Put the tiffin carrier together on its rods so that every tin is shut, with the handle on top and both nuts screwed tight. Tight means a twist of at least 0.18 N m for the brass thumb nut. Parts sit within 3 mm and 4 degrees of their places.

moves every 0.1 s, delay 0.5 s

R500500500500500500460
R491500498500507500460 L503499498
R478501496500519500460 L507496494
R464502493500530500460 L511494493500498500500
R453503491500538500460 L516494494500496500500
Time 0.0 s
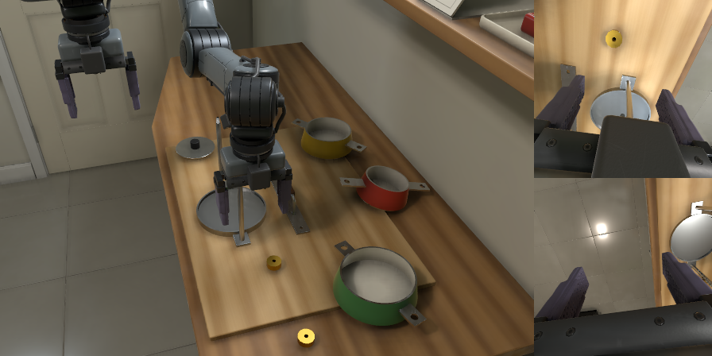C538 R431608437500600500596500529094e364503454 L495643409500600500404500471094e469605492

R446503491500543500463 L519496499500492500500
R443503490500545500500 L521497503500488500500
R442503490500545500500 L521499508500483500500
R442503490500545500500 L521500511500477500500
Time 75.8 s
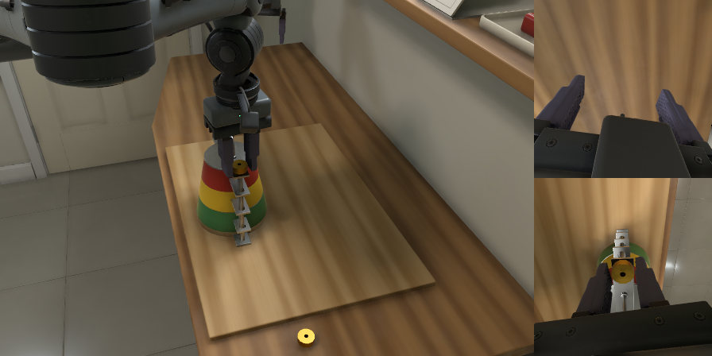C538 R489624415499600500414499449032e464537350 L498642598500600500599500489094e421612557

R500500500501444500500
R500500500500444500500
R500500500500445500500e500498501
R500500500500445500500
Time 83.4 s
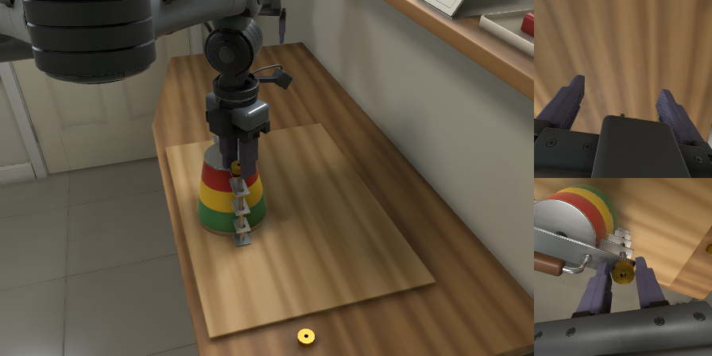C538 R489624415500600500581500441032e464536350 L498642598500600500599500489094e421612557

hold
hold
hold
hold
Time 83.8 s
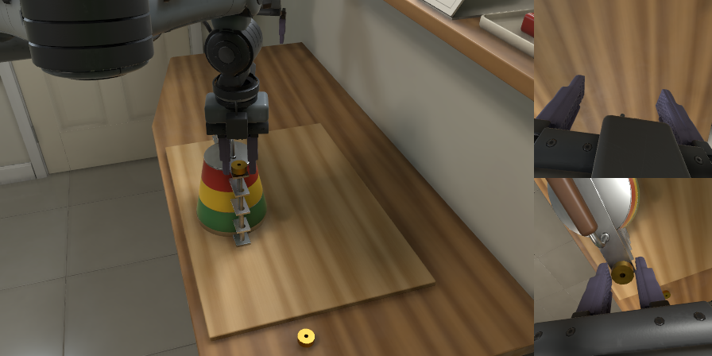C538 R489624415500600500600500507030e464536350 L498642598500600500599500489094e421612557

R500500500500524500500
R500500500500549500500
R500500500500557500500e500500500
R500500500500557500500
R500500500500558500500
R500500500500558500500e500500500
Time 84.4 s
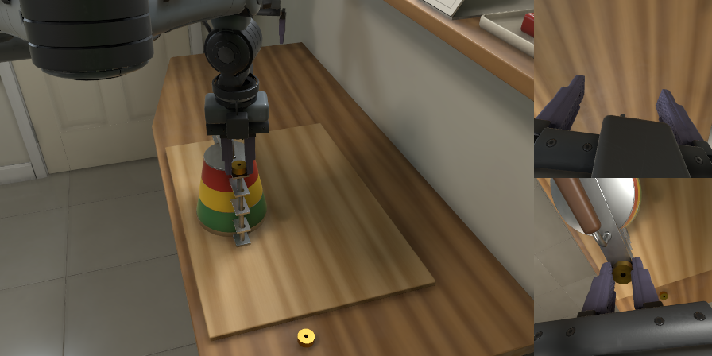C538 R489624415500600500600500508024e464536350 L498642598500600500599500489094e421612557

R500500500500557500500
R500500500500558500500
R500501500500558500500e500501499
R500501501500558500500
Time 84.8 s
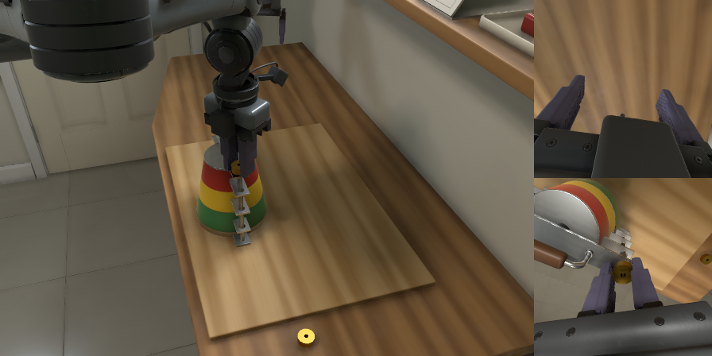C538 R489624415500600500575500433024e464536350 L498642598500600500599500489094e421612557

R500500501500558500500
R500500501500558500500e500501499
R500500501500557500500
R500500501500557500500e500499500
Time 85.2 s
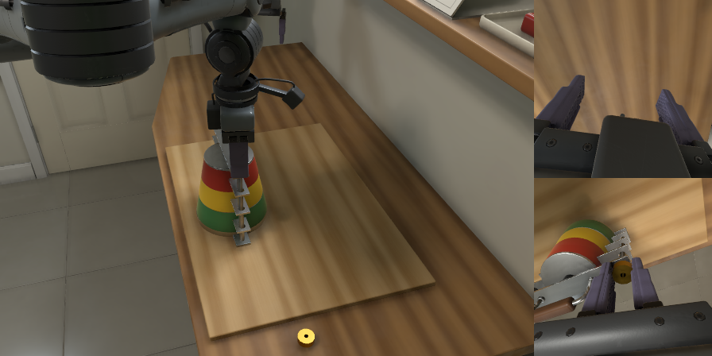C538 R489624415500600500496500400024e464537349 L498642598500600500599500489094e421612557

R500501501500558500500
R500501501500558500500
R500500501500558500500e500501499
R500500501500556500500
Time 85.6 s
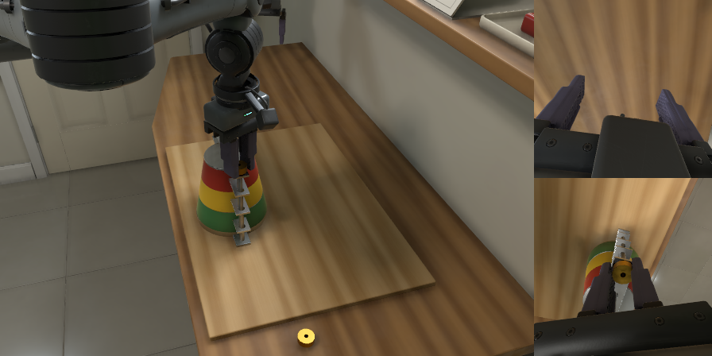C538 R489624415500600500420500440024e464538349 L498642598500600500599500489094e421612557

R500500501500547500500
R501500501500535500500e501498502
R501500501500523500500
R501500501500514500500
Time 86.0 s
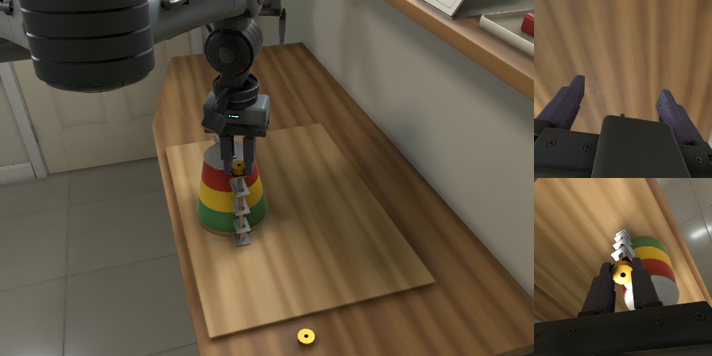C538 R489624415500600500403500524024e464538349 L498642598500600500599500489094e421612557

R501500501500507500500
hold
hold
R500500500500500500500
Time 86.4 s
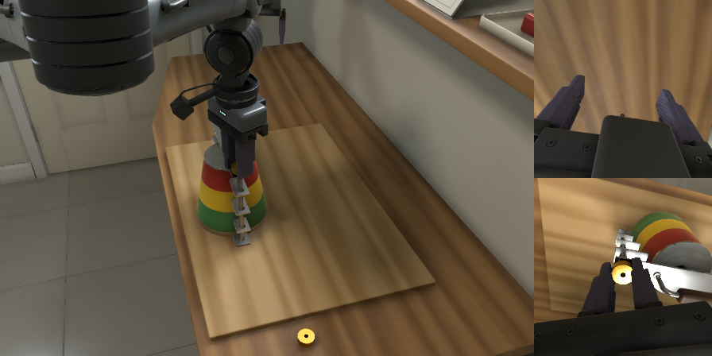C538 R489624415500600500442500581024e464538349 L498642598500600500599500489094e421612557

hold
hold
hold
R500500500500500500514
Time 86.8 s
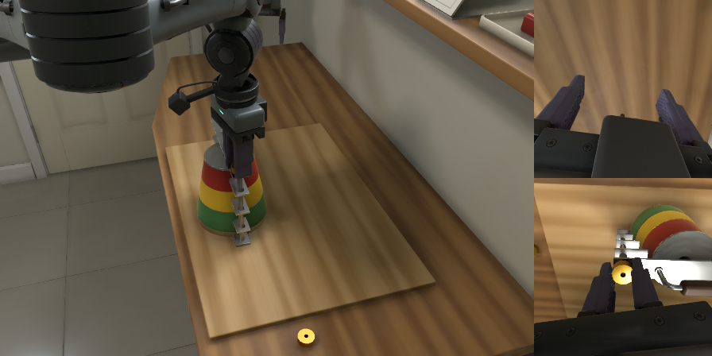C538 R489624415500600500452500588024e464538349 L498642598500600500599500489094e421612557

R500500500500500500512
hold
hold
hold
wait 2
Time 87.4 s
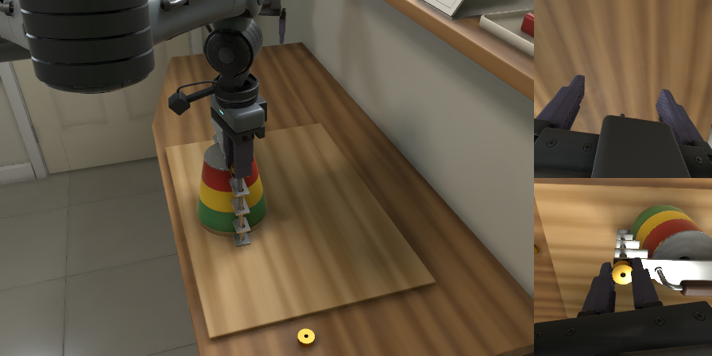C538 R489624415500600500452500588024e464538349 L498642598500600500599500489094e421612557

hold
R501492500
R502484499500499499500
R504481494500494499500
R508482487500487500506e490490495
R518488481500479501500e490489494
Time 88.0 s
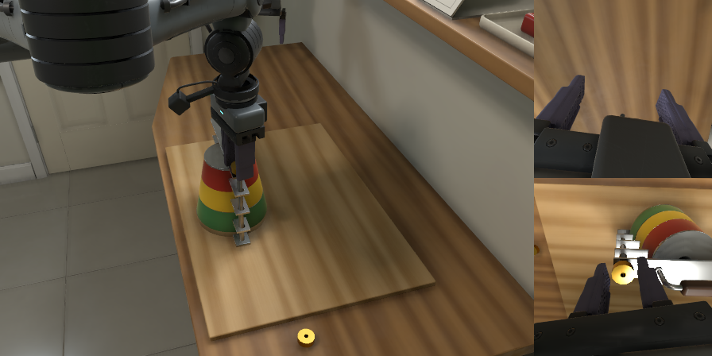C538 R489624415500600500452500588036e464538349 L498642598500600500599500489094e421612557

R527497476500471500500e493497496
R529511472500465500500e495506495
R527522468499462500500e496509495
R522531463499460499500e493514493
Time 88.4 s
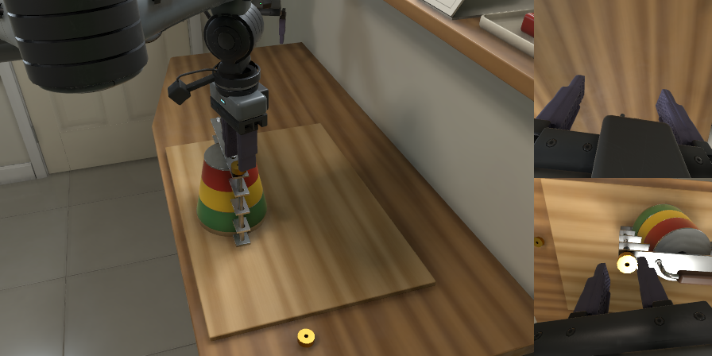C538 R490618413500600500446500584036e462537348 L498642598500600500599500489094e421612557

R518536460500459499500e490520490
R515539459500460500500e491522491
R513540459500460499500e492522493
R512540460500461499500e494517495
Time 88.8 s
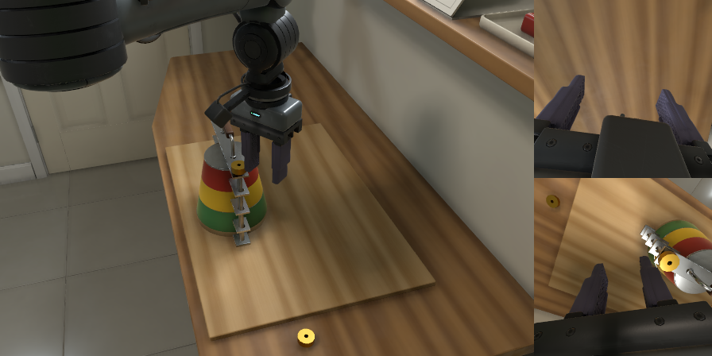C538 R502619402500600501414499551042e459536345 L498642598500600500599500489094e421612557

R511540460500462499500e498512498
R511538463500465499500e501511500
R509536468499470499500e503511502 Le500501500
R506529478499478499500
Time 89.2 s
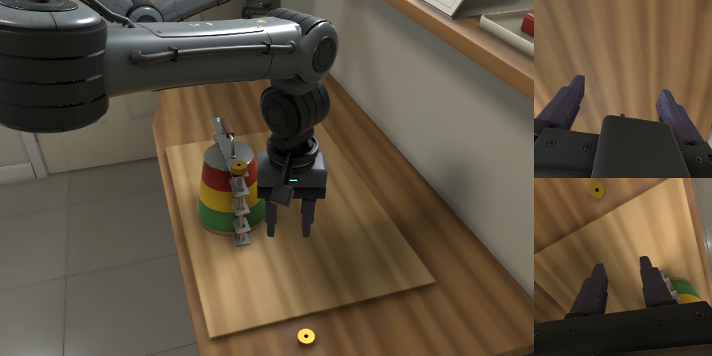C538 R510635385499600501400499492042e456543342 L498642598500600500599500489094e421611557

R504521487500487499500
R502511494500494499500
hold
hold
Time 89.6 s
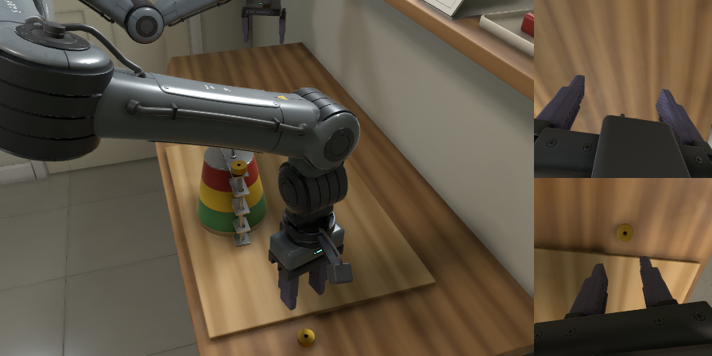C538 R515652368499600501419500441042e455549341 L498642598500600500599500489094e421612557

hold
R500506501
R500512501
R500515500
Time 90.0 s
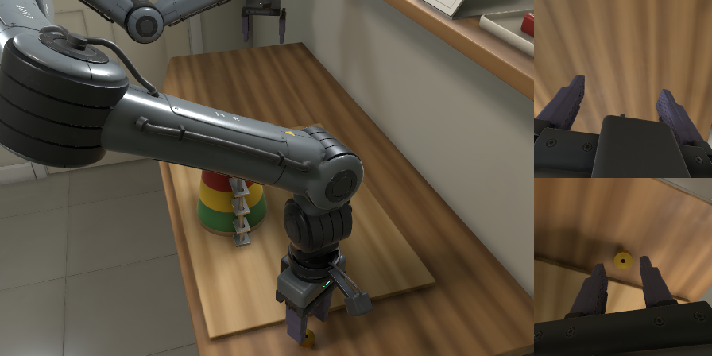C538 R516659363500600500431500427042e457552343 L498642598500600500599500489094e421612557

R500515500
R500514500
R500510500
R500505500
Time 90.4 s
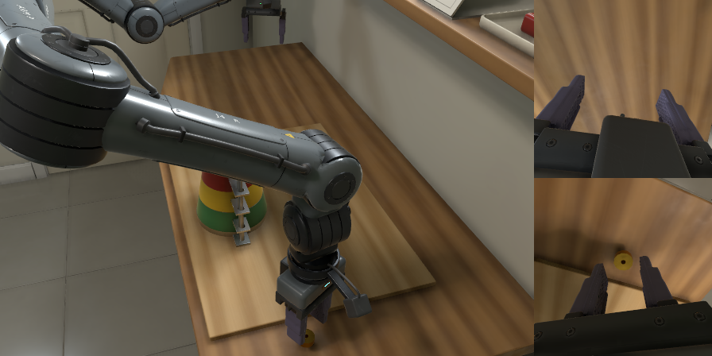C538 R516661363500600500431500428042e457552343 L498642598500600500599500489094e421612557

hold
hold
R500500500500500500460
R500500500500500500460
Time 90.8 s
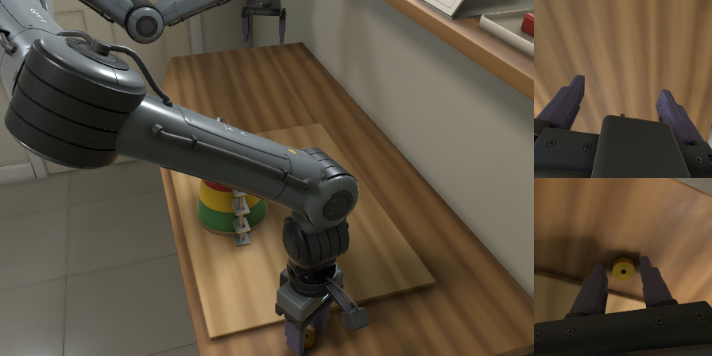C538 R516667363500600500431500428042e459553345 L498642598500600500599500489094e421612557

R500500500500500500460
R500500500500500500462
hold
hold
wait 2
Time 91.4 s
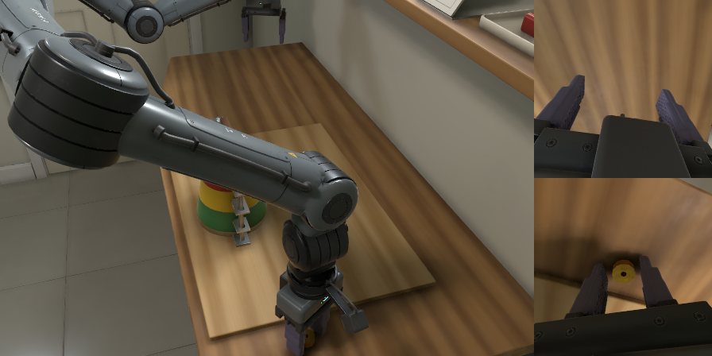C538 R516668363500600500431500428038e460554345 L498642598500600500599500489094e421612557

R500493501
R499484503500499500500
R498471508500498500500
R498461514500496500500
R496455523500493500500
R493454530500489501500
